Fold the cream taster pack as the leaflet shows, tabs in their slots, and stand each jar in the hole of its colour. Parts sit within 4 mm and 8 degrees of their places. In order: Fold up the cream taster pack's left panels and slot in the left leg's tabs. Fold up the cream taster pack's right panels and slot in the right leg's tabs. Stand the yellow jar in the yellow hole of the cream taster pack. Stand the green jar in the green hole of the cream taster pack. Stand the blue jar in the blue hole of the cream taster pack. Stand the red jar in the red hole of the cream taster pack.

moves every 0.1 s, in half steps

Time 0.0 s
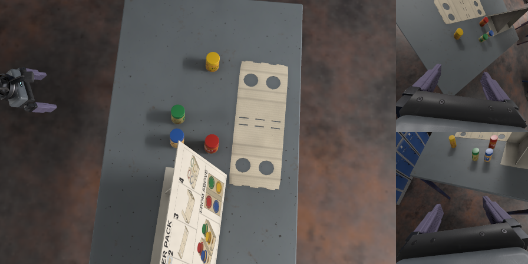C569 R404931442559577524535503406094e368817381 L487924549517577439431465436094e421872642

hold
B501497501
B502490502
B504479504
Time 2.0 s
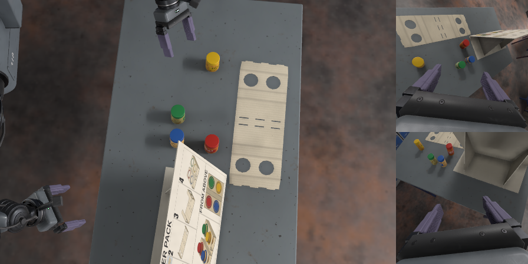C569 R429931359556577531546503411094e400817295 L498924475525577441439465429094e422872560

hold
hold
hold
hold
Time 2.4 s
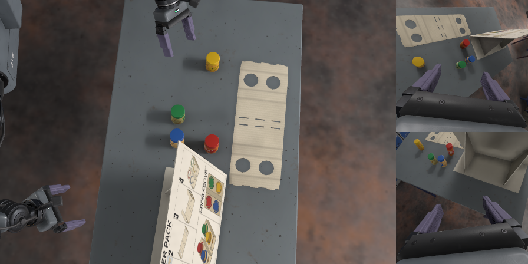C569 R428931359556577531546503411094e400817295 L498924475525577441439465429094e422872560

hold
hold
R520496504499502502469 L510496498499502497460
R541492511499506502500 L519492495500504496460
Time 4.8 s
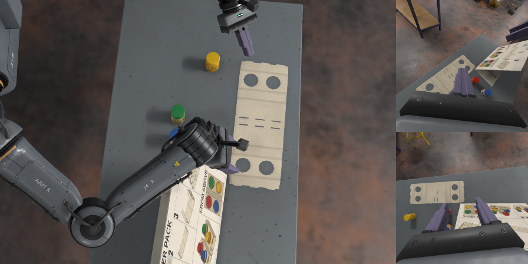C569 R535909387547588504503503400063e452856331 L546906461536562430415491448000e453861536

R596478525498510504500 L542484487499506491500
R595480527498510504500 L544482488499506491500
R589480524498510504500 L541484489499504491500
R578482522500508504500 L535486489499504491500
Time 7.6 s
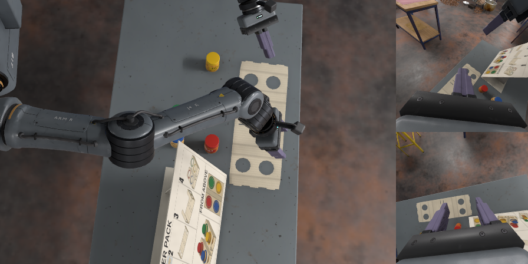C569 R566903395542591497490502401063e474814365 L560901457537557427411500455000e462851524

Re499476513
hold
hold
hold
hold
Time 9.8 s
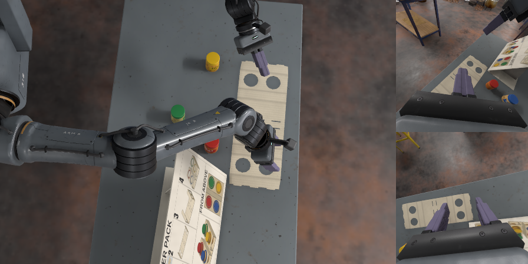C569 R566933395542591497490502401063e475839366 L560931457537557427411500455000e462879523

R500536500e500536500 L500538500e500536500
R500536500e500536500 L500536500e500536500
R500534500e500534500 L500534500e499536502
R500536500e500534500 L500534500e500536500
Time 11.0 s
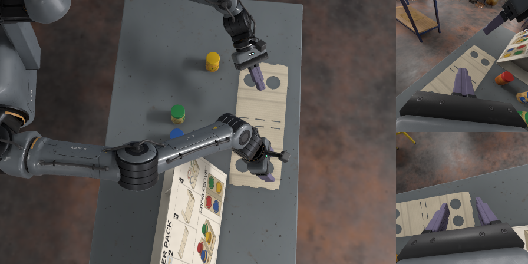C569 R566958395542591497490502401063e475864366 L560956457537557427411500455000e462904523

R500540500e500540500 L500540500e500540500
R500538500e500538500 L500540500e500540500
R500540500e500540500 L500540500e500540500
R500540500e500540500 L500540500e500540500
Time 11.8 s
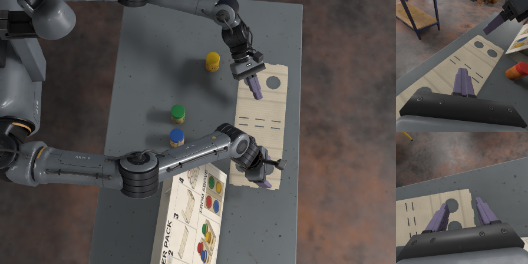C569 R565975395542591497490502401063e475882366 L560973457537557427411500455000e462922523

R500522500e499526497 L500522500e500532504
R500514500e498516499 L500514500e499522502
Le500508500
hold
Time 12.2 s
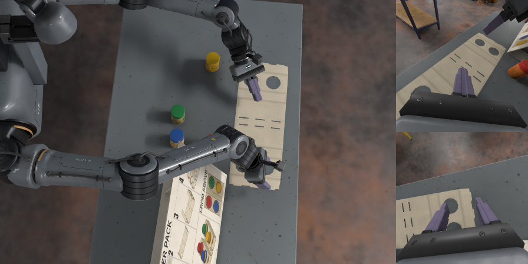C569 R565978395542591497490502401063e474886366 L560976457537557427411500455000e462926524

L500502500
R500504500
hold
L500502500
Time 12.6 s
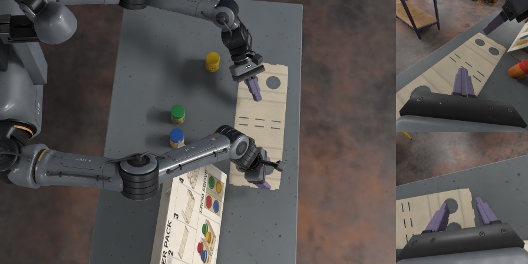C569 R565978395542591497490502401063e474886366 L560976457537557427411500455000e462926523

R502508501 L503512499
R502516501 L504528500
R502526501e503532499 L503536499
R504534502500502500500e503536503 L504540500500502500500
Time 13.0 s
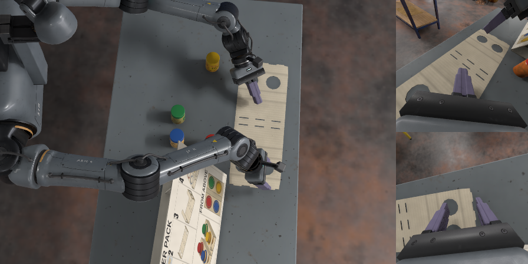C569 R566982396542591497489502401063e475889367 L561982457537557427411500455000e463927521

R502532501 L503534499
R504524502 L503524499
R504520502 L502520501
R499516502 L500516500
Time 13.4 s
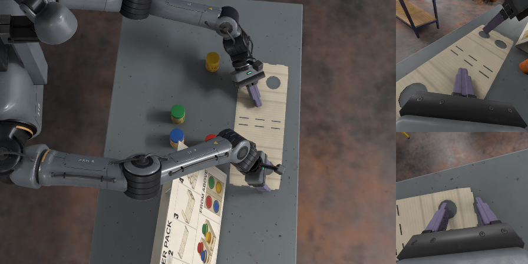C569 R567987396542591497489502401063e475894369 L562987457537557426410500456000e464926515

R499512502 L497520501
R498512499 L496524500
L493526501
R496506498 Le498502499
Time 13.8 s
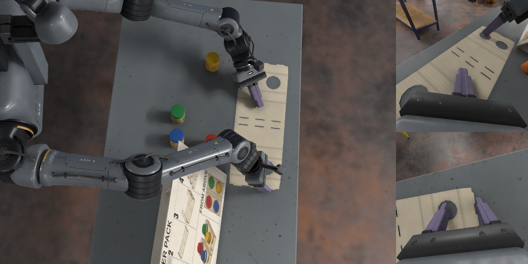C569 R567989396542591497489502401063e475895369 L563987456537555426410501456000e465925514

L488526504
hold
hold
R498504506
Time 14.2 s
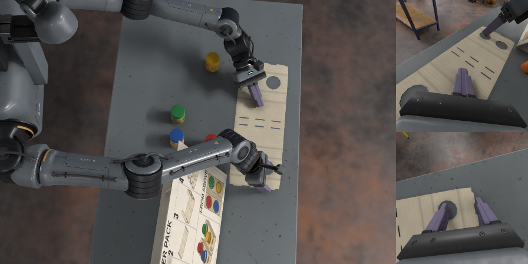C569 R567989396542591496489501401063e475895369 L563987457538555425410501456000e464925515

R498502514
R498502514
R496502509
R496498509
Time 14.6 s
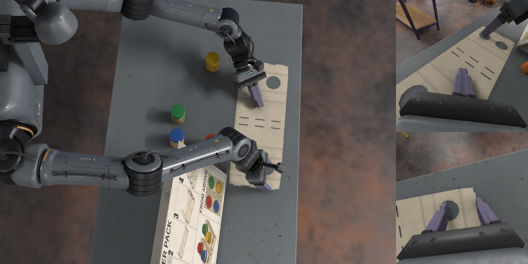C569 R567989397542591496489501401064e476896371 L563987456538555425410501456000e464926515

R496490509
R495478511
R496468514
R496466516
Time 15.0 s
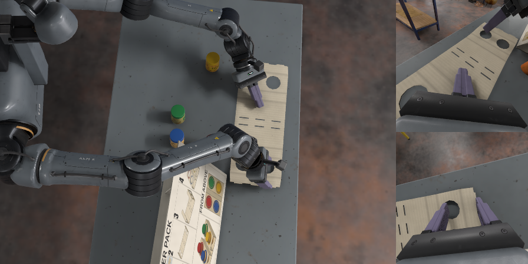C569 R567983398542591496489501401064e476893371 L563987456538555425410501456000e464926515

R497466518500500500500
R497470523496500500500
R496472524491498501500
R497474527490498502500
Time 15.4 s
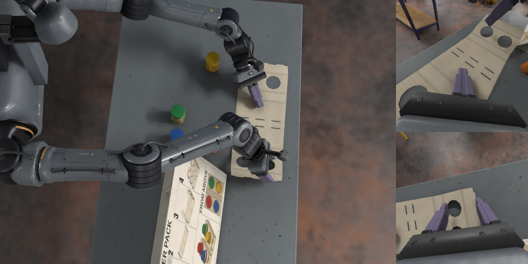C569 R568976401542590490489495401064e476889374 L563987456538555425410501456000e464926515

R497476529490500502500
R498478532489500500500
R498482532489500500500
R495498513497500501500
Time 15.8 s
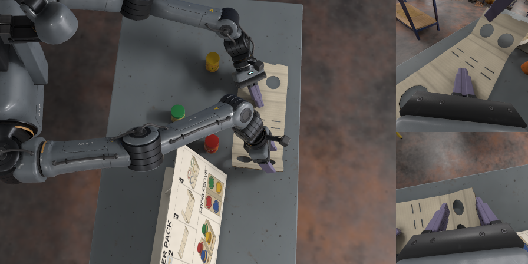C569 R568971406542589483489486402064e475888385 L563987456538555425410501456000e464926515

R492516488508500501500e501506461
R492528473515500500500e502512434
R493530471515500500500e498508436
R492532473513500499500
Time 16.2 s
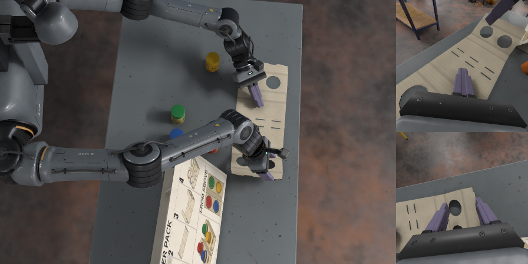C569 R568976400542590492489496401063e476890375 L563987456538555425410501456000e464926515

R491532475513500499492
R479532474
R464530476
R464528487503500499500
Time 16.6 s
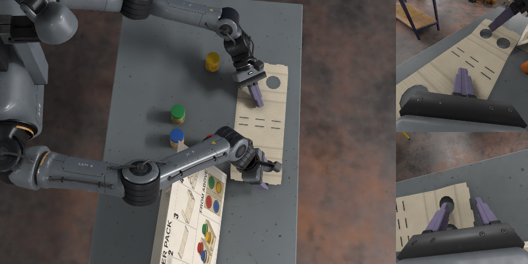C569 R563983396542590496489501401056e474891364 L563987457538555425410501456000e464926515

R472526495504500500500
R483518499504500500500
hold
hold
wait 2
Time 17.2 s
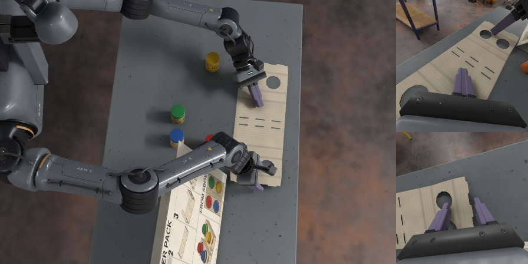C569 R561985395543590498489504401055e474892359 L563987457538555425410501456000e464926515

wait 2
R492504499
R492506499
R494504500
hold
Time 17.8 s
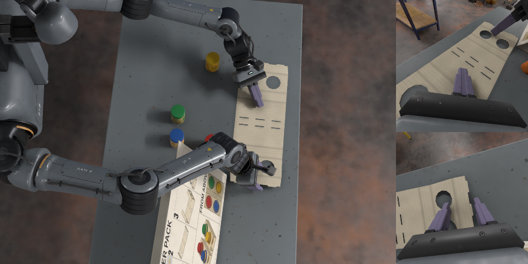C569 R560986395543590498489504401055e473892359 L563987457538555425410501456000e464926515

hold
R496502509497500501500
R497502518493500501493
R496504514484500502500
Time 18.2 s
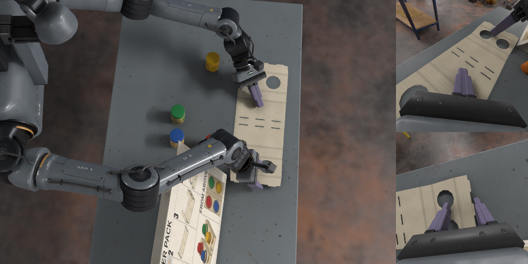C569 R560986397543590497489502401055e474892362 L563987457538555425410501456000e464926515

R497506507477498503500
R497506512476498505500
R496506520477500503500e508524564
R497502527482500501500
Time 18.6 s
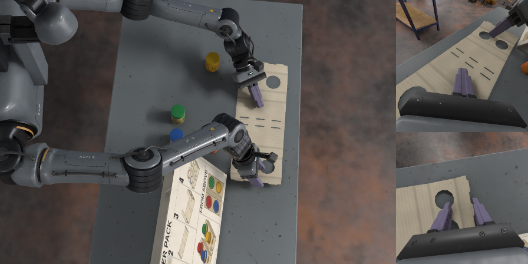C569 R561986397540589481489484402049e476894375 L563987456538555425410501456000e464926515

R496498531493498501500
R497492529509498499500
R496490524525500497500
R498490521527500498500
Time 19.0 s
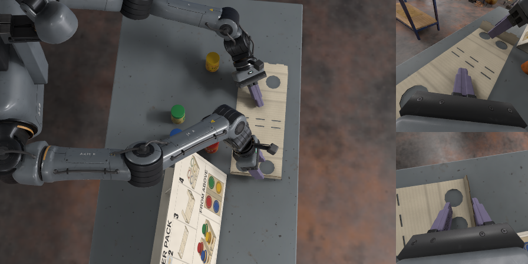C569 R561984403541590484489487401048e476894375 L563987457538555426410501456000e464925515

R498494521520500498500
R498500525517500496500
R498506525515500495500
R496514524513500495500
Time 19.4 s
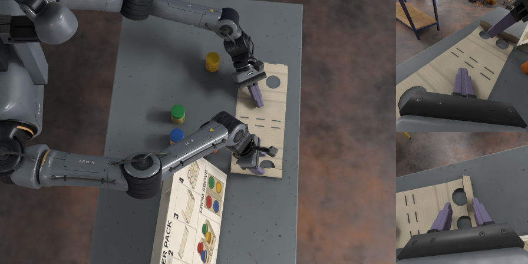C569 R561983407543590495488500401049e475894369 L563987456538555425410501456000e464925515

R497518523512498496500
R497520512
R495514502503500499504
R485496494502500501500
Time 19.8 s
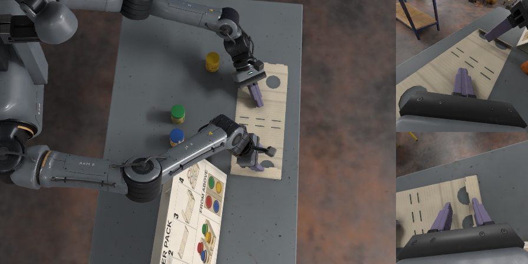C569 R562985410545589500489505401048e475896368 L563987457538555425410501456000e464925515

R472480484500500504500
R461482473500500504500
R452498469
R450518475501500503500
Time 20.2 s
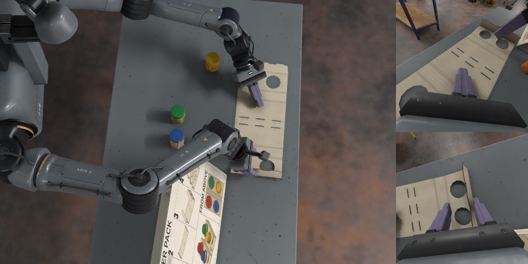C569 R554982405543590500489506401052e473892358 L563987457538555425410501456000e464925515

R455530488
R471532501
R488524508
R496514514
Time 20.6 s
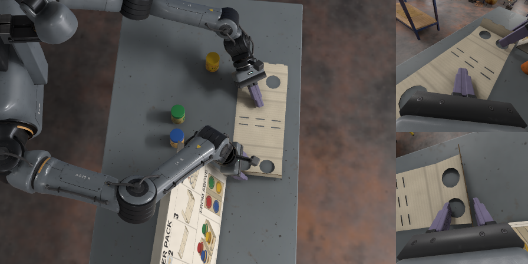C569 R549988404543590501489506401052e472894354 L563987457538555425410501456000e464925515

R498504514
R497496512
R496488509
R496480509e503484508
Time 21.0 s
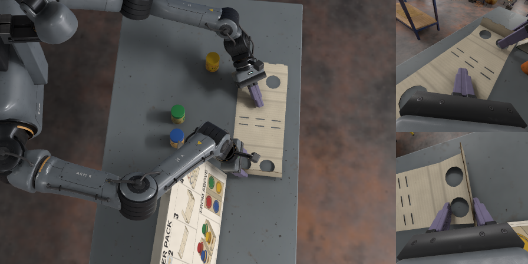C569 R549987406543590500489505401053e473894356 L563987457538555425410501456000e464925515

R497474512501500498500e500478504
R498470516
R500470522499500497500
R498478530500500496500
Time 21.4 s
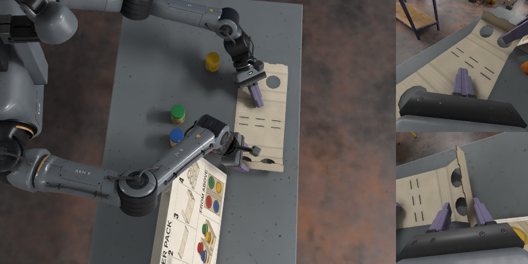C569 R550980409544590500489505401053e473890358 L563987456538555425410501456000e464925515

R500484537500500496500
R499494539500500496500
R500500541502500494500
R498502540507500494500
